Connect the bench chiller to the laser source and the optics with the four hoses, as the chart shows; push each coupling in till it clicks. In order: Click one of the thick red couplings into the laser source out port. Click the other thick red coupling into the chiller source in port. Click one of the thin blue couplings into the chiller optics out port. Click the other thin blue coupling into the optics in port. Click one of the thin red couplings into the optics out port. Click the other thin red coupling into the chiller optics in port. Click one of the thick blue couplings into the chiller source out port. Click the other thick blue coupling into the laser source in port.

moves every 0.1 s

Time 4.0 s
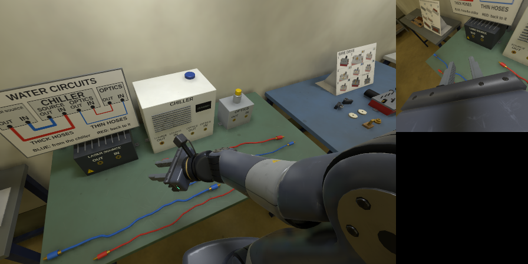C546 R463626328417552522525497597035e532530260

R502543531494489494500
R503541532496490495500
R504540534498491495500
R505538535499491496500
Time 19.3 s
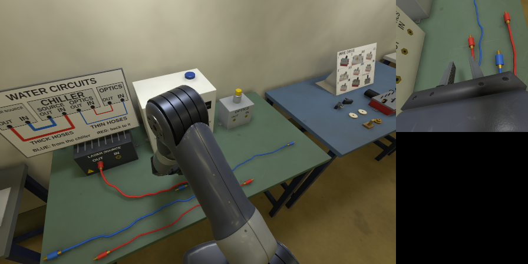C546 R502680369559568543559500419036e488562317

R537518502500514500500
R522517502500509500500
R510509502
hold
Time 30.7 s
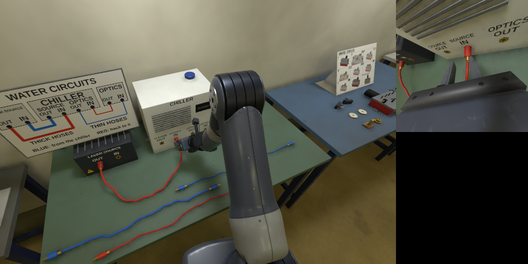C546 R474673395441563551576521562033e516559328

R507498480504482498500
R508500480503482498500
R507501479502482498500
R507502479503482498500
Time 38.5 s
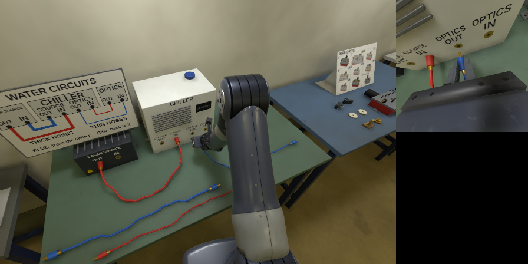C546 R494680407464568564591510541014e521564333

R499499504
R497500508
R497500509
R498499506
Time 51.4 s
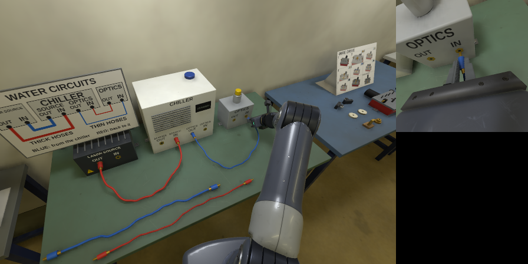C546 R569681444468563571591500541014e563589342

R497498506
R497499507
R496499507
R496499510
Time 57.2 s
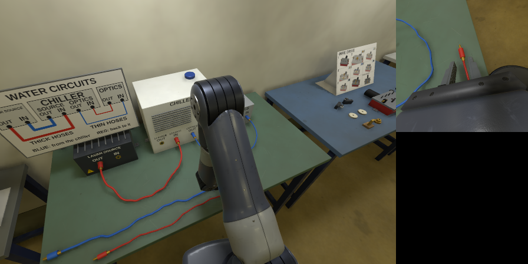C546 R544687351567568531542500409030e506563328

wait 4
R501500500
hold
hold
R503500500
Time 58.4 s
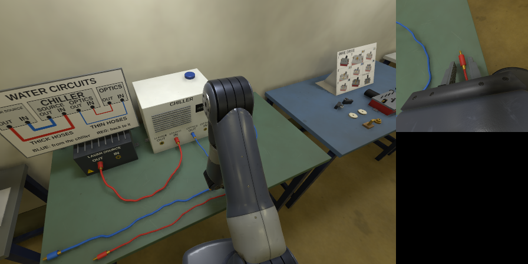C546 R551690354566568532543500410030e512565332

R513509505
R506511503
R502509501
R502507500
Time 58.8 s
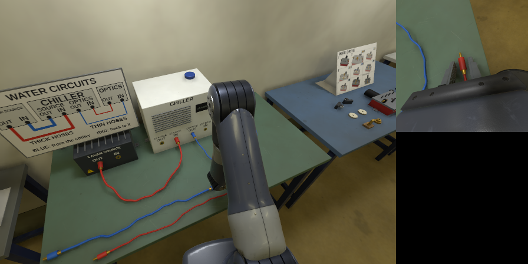C546 R554695355566568532544500410030e515569336

hold
hold
R500500499500500500470
hold
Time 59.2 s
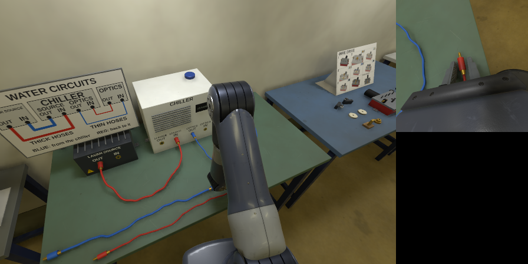C546 R554695355566568532544500410023e515570337

R500500500
hold
hold
hold
R501498500
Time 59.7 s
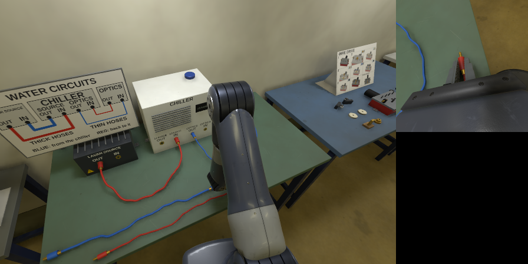C546 R554695355566568532544500410014e515570337

R501489500
R501479499
R501470498
R501467498
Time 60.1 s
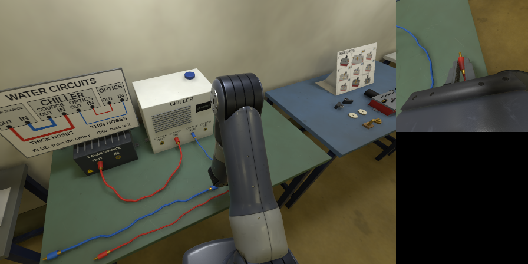C546 R554685355565568533545500410014e517562331

R500478499
R500493499
hold
hold
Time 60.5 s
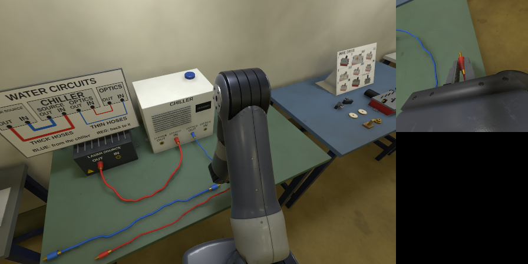C546 R554682355566568532544500410014e517557326

R502499509499496500500
R503499520497491501500
R503499528496486501500
R503499532495484501500
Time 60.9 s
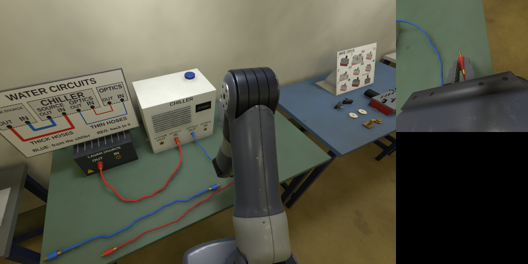C546 R555681365559571539558496419014e521556327

R504498534495483501500
R504498535495482501500
R503499534495482502500
R502499532495482502500
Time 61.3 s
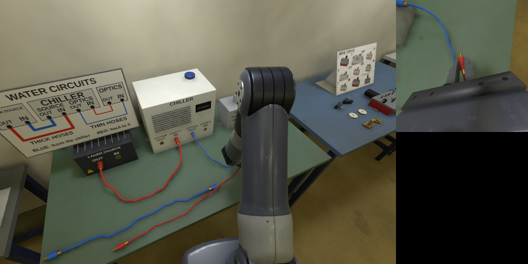C546 R556681380546575547577492437014e529556327

R502499531495482502500
R502499531496482503500
R502498530497482504500
R502498529497482504500
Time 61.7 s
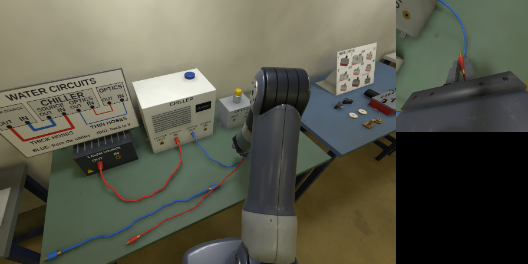C546 R557681394529580553592492461014e536556327

R502498528498482504500
R501498529500482504500
R501498528501483504500
R500498527501482504500
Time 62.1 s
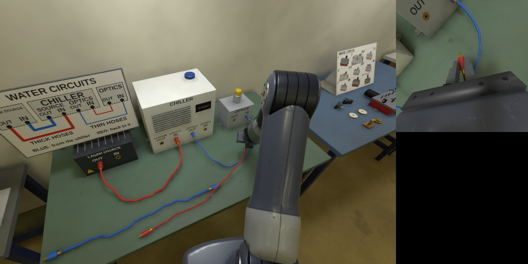C546 R557681406509582557599498488014e543559329

R500497527503482503500
R500497528505482503500
R499497530506482503500
R498498528506483503500
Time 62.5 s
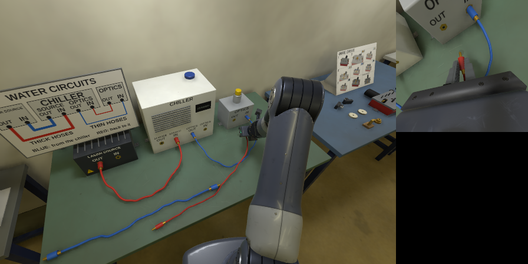C546 R557680419489577562599502515014e549565333

R496499528507484502500
R494499529508484502500
R492500526507486501500
R492501522507489501500
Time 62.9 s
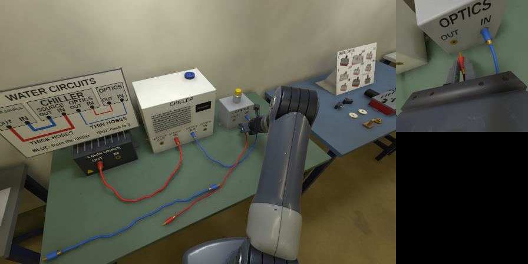C546 R554681431473570566593501537014e554574338

R494500513505493500500
hold
R500499499500500500500
hold
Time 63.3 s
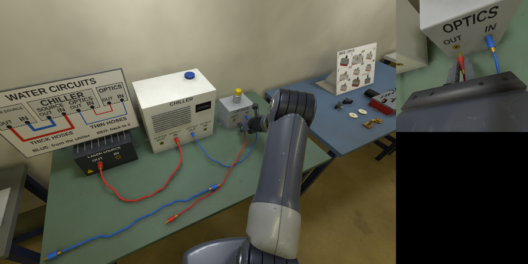C546 R553681433470568567591500541014e554577339

hold
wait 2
R496498501
R493498504
R494499505
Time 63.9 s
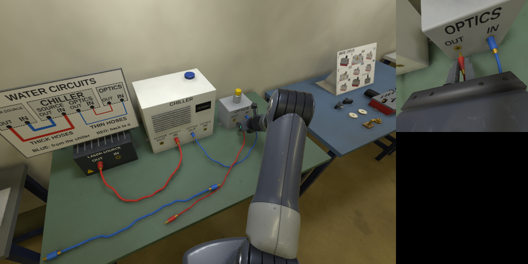C546 R552681434470568567591500541014e553578340

R496499505
R497499506
R497499507
R497499507
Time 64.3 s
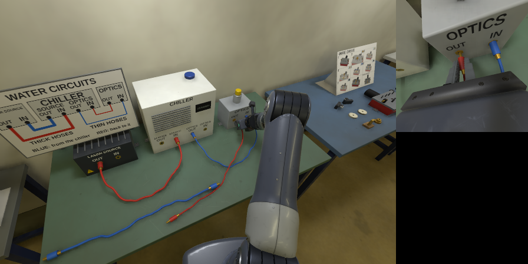C546 R550681437470569566591500541015e552579341

R496498508
R496499510
R496499511
R496499512
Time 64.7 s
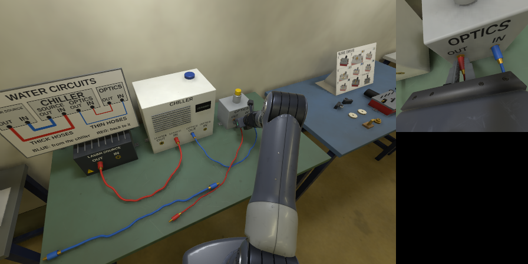C546 R549681440470569566591500541014e551581342

R495499514
R496499511
hold
R498499506
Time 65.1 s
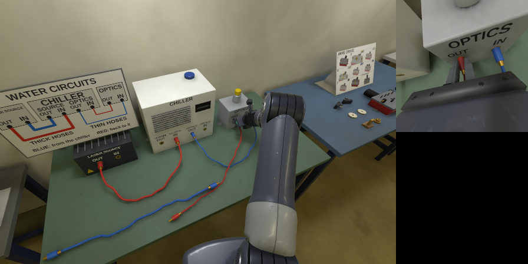C546 R548681441470570565591501541014e551582343

R500499501
R502499498
R503499495
R502498495
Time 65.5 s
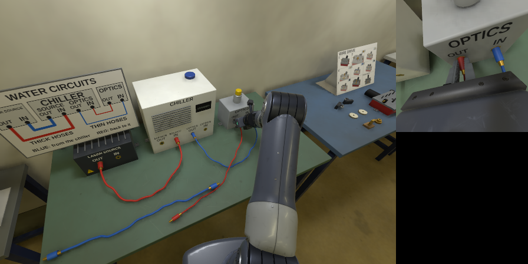C546 R549681440470568567591500541014e551581342

R502498495
hold
hold
R500499499500500500500
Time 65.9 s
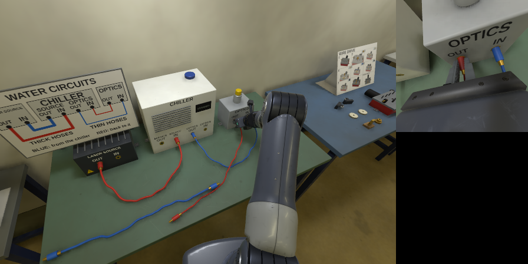C546 R549681440470568567591500541014e551581342

hold
hold
R501499498
R500499499
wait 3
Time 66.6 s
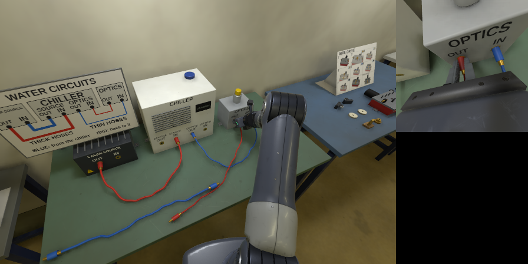C546 R548681440470568567591500541014e551581342

R500499499500500500516
hold
hold
hold
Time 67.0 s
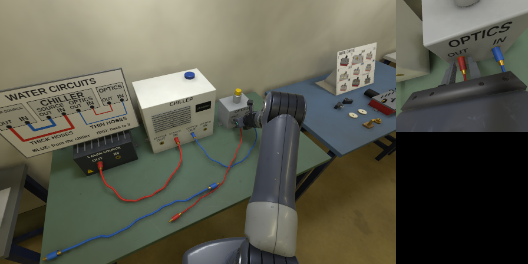C546 R548681440470568567591500541030e551581342

R500497498
R500487491501498500500
R499477481501495500500
R492477469499490499500
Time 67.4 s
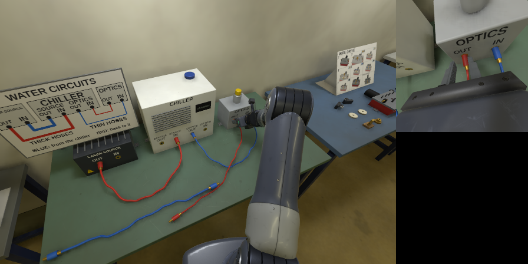C546 R548674435467568566589499546030e551576339

R484483460498485499500
R478491457498482500500
R475498457498481501500
R474502458498481500500
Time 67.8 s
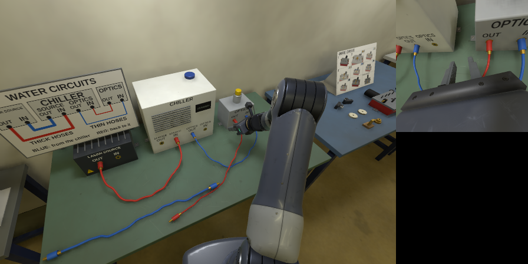C546 R538671417451569553574501567030e551566333

R474503459499481500500
R474503458499481501500
R474504457499481501500
R474504458499481500500
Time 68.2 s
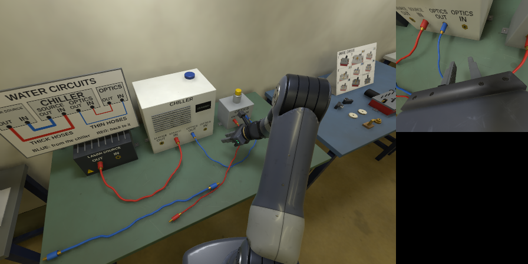C546 R527673399439570537553501585030e550562330

R473504457499480500500
R473504456500480501500
R474504456500481501500
R474504455500481500500
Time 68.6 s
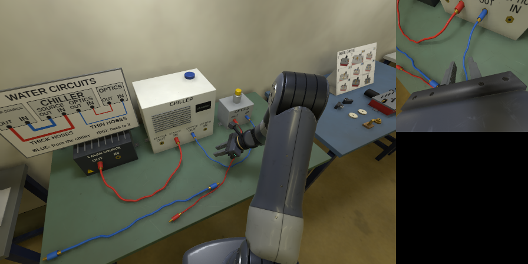C546 R515674380430569518526501596030e547560329

R474503456500481500500
R475503457500481501500
R475503456500481501500
R476503456500481501500
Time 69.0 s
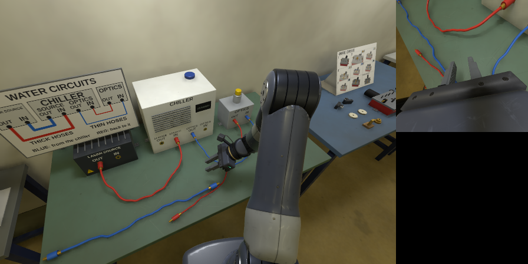C546 R504676361427569498498501600030e542558328

R476503455500481501500
R476504456500481500500
R476504457500481500500
R476504457501482501500
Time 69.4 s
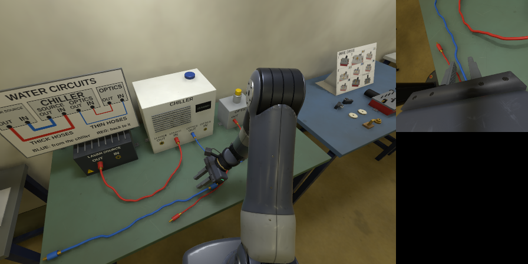C546 R493678342430568478470500595030e534557328

R477506457501482501500
R477510459500481500500
R479513463499482500500
R484516472499486500500
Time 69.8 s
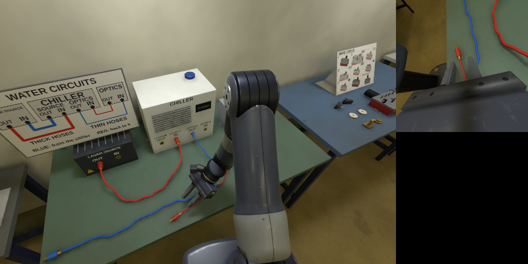C546 R483683325439568460445500584030e523559329

R490516483500491500500
R495510493500495500500
R499503498
hold
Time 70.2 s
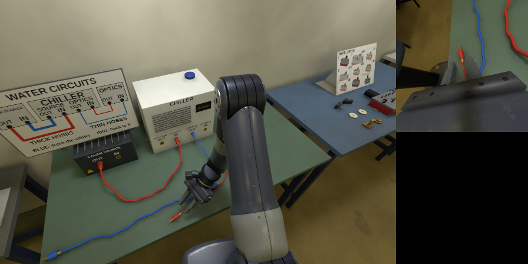C546 R481687322442568456440500580030e519563332

hold
R494503494500501500500
R487507489
R484509486499501499500
R486509487
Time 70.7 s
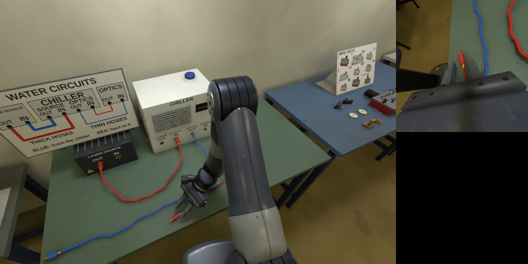C546 R476689319441568456441501581030e514565333

R491510491499501499500
R496510496499500499500
R498509499499500499500
R499507499
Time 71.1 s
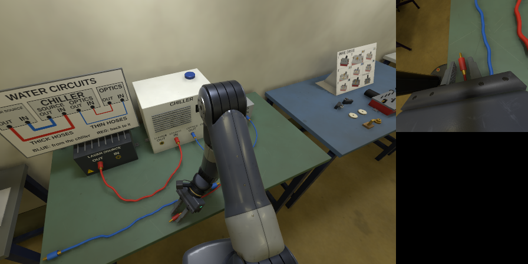C546 R473694316442568455441503581030e510569335

hold
hold
hold
R501501499500500499470
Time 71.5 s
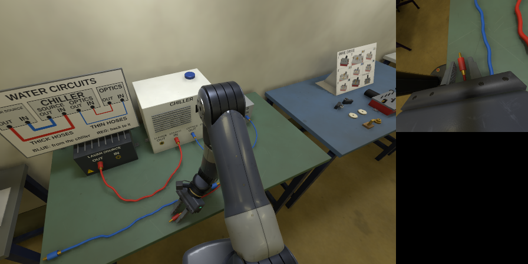C546 R473694316442568455442503581029e510570335

hold
hold
hold
R501499498
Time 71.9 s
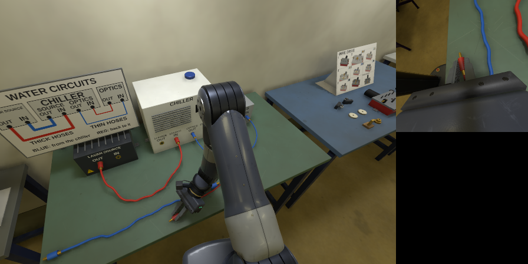C546 R473695316442569456442503581014e510569335

R501491498501500501500
R501479499
R501469499501500502500
R501467499501500502500
